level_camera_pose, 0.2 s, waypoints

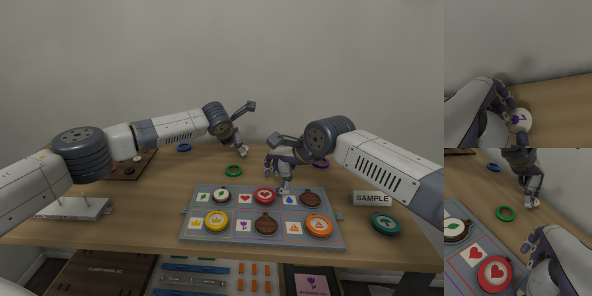R 104 410 496, -24 97 -5, -23 -1 97, 35, tips 16 12 112, 15 81 113, 7 44 71, -10 41 62, -22 39 56. L 43 430 713, 40 91 6, 13 0 -99, 22, tips 17 -21 107, 17 -72 107, 6 -44 71, -10 -40 63, -21 -39 57. Base. Camera 458, -4 51 86, 100 7 0
R526603374476597495477499597035t500500500i500500500m500500500r500500500l500500500 L511607428540591506513500401022t500500500i500500500m500500500r500500500l500500500 B500500500

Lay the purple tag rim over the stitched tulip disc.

R533602379475597498489499599036m500500503r500500502l501500502 L511603419540591498494500400019t500498499i500503499m500500498r500499498l500499499
